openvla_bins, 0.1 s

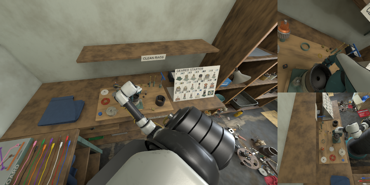R -36 27 739, -1 65 76, 31 -72 62, 75, tips 16 2 125, 24 92 126, 6 92 126, -10 43 56, -22 42 51. Base. Head -44 49. Camera 724, 0 -66 -75

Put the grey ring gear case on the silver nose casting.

128 129 130 128 128 128 159 128 128 128 128 128 128 128 128 128 128 128 128 128 128 128 128 128 128 128 128
